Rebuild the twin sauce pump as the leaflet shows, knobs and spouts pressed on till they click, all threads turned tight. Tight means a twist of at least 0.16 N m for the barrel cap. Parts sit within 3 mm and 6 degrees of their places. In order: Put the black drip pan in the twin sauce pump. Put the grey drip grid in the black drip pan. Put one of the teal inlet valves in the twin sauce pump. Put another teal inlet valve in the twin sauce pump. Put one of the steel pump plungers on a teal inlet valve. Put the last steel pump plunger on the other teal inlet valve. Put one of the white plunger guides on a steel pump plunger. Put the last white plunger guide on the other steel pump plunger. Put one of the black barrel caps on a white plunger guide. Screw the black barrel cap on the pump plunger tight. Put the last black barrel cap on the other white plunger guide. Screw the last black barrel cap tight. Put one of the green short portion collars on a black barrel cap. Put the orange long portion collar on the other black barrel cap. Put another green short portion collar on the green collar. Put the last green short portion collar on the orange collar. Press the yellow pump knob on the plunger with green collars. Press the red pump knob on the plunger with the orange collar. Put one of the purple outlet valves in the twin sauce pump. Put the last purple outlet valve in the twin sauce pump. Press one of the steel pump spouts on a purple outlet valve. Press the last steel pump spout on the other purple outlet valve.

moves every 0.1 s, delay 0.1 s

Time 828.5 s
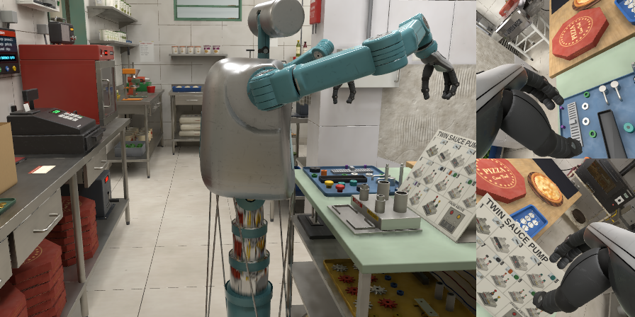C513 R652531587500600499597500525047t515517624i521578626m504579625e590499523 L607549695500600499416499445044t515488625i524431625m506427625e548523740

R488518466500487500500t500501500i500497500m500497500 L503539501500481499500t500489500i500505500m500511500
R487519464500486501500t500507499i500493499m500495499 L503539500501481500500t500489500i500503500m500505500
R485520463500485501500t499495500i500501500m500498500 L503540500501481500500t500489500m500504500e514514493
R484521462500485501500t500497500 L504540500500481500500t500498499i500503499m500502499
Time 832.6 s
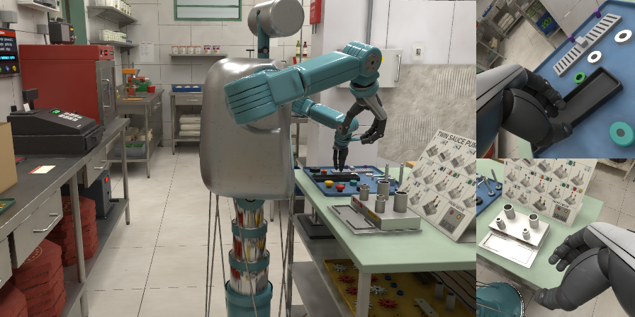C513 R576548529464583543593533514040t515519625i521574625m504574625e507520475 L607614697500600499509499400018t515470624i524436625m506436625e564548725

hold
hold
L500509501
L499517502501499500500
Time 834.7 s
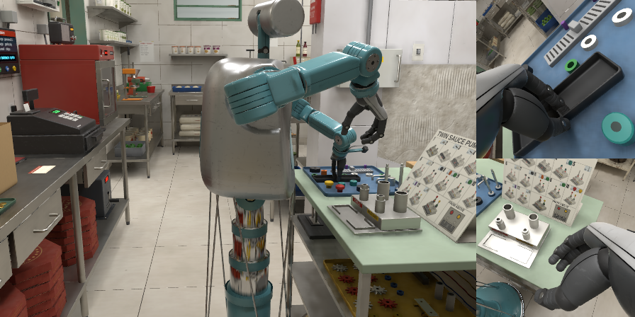C513 R576548529464583543593533514040t515519625i521574625m504574625e507520475 L607625699500600500509500400001t515463624i524447626m506447625e564553723

Lt500496498i499503498m500501499
Lt501491497i499504498m500502498
Lt501489496i499505498m499503498
Lt501491497
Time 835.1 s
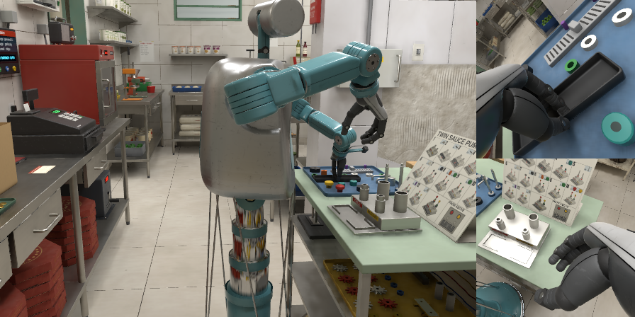C513 R576548529464583543593533514040t515519625i521574625m504574625e507520475 L607625698500600500509500400000t515461624i525448626m506447625e564553723

Lt501491497i498506498m500504498
Lm500504498
hold
L500498500
L500489500e502493503
L500478499e502488505
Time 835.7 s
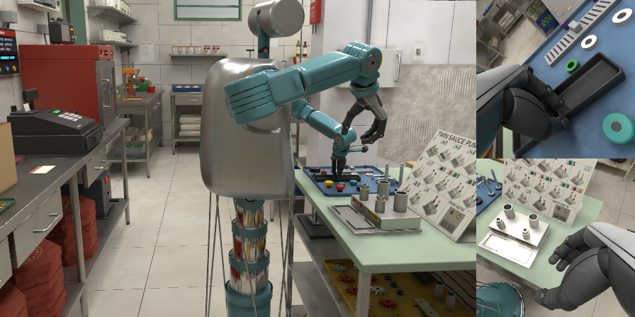C513 R576548529464583543593533514040t515519625i521574625m504574625e507520475 L607624698500600500509500400000t515461624i524448626m506447625e564552724

L500464497500501500500
L501453493500502500500
L503449485500505500500e512474502
L504451477500508501500e522461496
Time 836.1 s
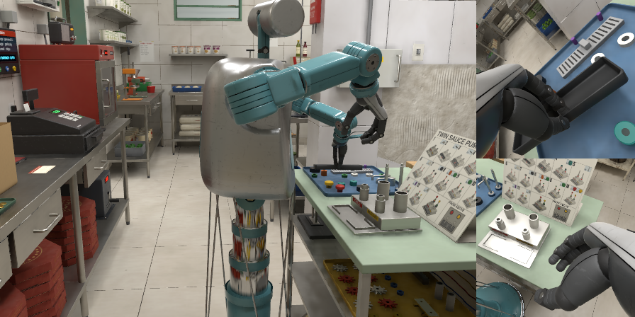C513 R576548529464583543593533514040t515519625i521574625m504574625e507520475 L607605695501600500505500400000t515461624i524448626m506447625e566544726

L505456469500511501500e527458489
L505462463500513501500e529461481
L504468457501515500500e529468476
L504473453500517500500e527473472
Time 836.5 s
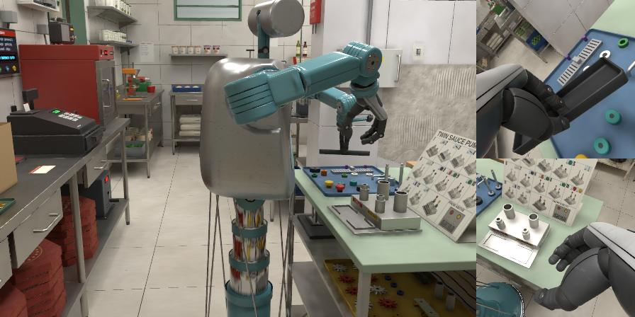C513 R576548529464583543593533514040t515519625i521574625m504574625e507520475 L609589680501600500486500401000t515461624i524448626m506447625e578528719

L502478450500518501500e527472465
L501483449500518501500e525473462
L500487450500519500500e521483462
L498490450499519500500e517492465
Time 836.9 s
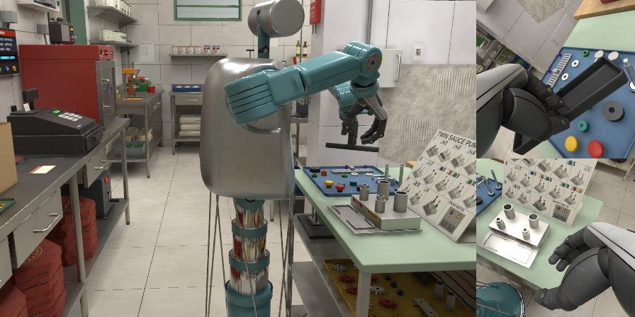C513 R576548529464583543593533514040t515519625i521574625m504574625e507520475 L609581658500600501460501408000t515461624i524448626m506447625e588518704

L496493451499519500500e515496464
L494495451500518500500e514497463
L493497452500518500500e511498461
L491498452500519500500e509499464
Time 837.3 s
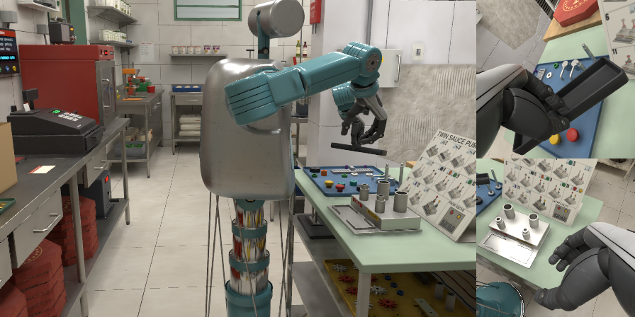C513 R576548529464583543593533514040t515519625i521574625m504574625e507520475 L607579637500600501437501423000t515461624i524448626m506447625e594516687

L489501453499519500500e507501465
L487504454499519500500e505501465
L486506454499519500500e502501462
L484510454500519500500
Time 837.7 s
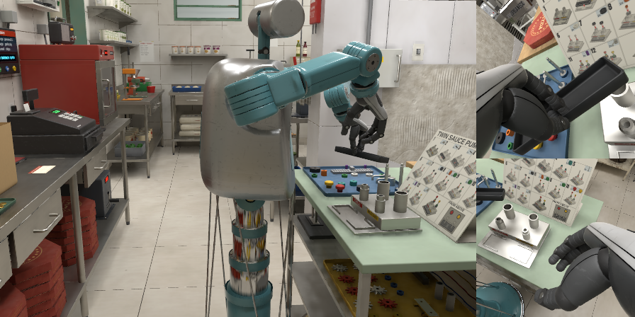C513 R576548529464583543593533514040t515519625i521574625m504574625e507520475 L602580617500600500417500444000t515461624i524448626m506447625e596517671

L482516455500518500500
L482522457499518500500e497527466
L482530461499517500500e495544474
L483536466499515500500e491553479
